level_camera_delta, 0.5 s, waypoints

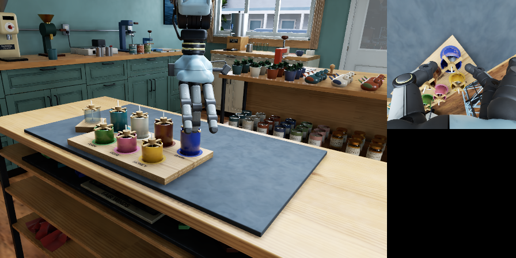R 2 239 776, 0 100 -4, 17 -4 -98, 64, tips 0 -45 176, 30 125 157, 0 42 178, -30 124 157. Camera 365, 1 32 95, 100 -3 0

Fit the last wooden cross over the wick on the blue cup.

R485420502501476500501t500500500i500500500m500500500r500500501
